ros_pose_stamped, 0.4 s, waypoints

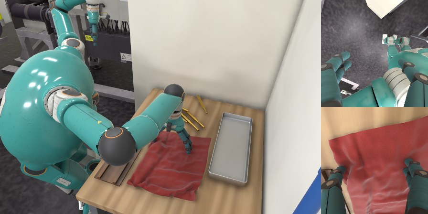R 431 -316 896, 0 0 -100, 80 -60 0, 126, tips 0 -75 145, 12 74 146, -12 74 146. L 197 328 1101, -10 -1 -99, -1 -100 1, 106, tips 0 62 145, 12 -61 146, -12 -61 146. Base. Camera 209 -950 1583, 21 77 -60, 97 -26 1
right_pose: {position: {x: 0.4311, y: -0.3156, z: 0.8962}, orientation: {x: -0.895, y: -0.447, z: 0.002, w: 0.000}}
right_gripper: {position: 0.1261}
right_thumb: {thumb_x: 0.0000, thumb_y: -0.0755, thumb_z: 0.1450}
right_index: {index_x: 0.0115, index_y: 0.0739, index_z: 0.1463}
right_middle: {middle_x: -0.0115, middle_y: 0.0737, middle_z: 0.1463}
left_pose: {position: {x: 0.1970, y: 0.3276, z: 1.1013}, orientation: {x: 0.999, y: -0.004, z: -0.050, w: 0.005}}
left_gripper: {position: 0.1065}
left_thumb: {thumb_x: 0.0000, thumb_y: 0.0622, thumb_z: 0.1453}
left_index: {index_x: 0.0115, index_y: -0.0615, index_z: 0.1461}
left_middle: {middle_x: -0.0115, middle_y: -0.0613, middle_z: 0.1463}
base: {forward: 0.0000, left: 0.0000, turn_left: 0.000}

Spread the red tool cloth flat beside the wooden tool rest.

right_pose: {position: {x: 0.4319, y: -0.3159, z: 0.9187}, orientation: {x: -0.895, y: -0.447, z: 0.001, w: -0.001}}
right_gripper: {position: 0.1259}
right_thumb: {thumb_x: 0.0000, thumb_y: -0.0741, thumb_z: 0.1456}
right_index: {index_x: 0.0115, index_y: 0.0735, index_z: 0.1463}
left_pose: {position: {x: 0.1971, y: 0.3275, z: 1.1010}, orientation: {x: 0.999, y: -0.004, z: -0.050, w: 0.005}}
left_gripper: {position: 0.1069}
left_thumb: {thumb_x: 0.0000, thumb_y: 0.0629, thumb_z: 0.1451}
left_index: {index_x: 0.0115, index_y: -0.0609, index_z: 0.1465}
left_middle: {middle_x: -0.0115, middle_y: -0.0613, middle_z: 0.1462}
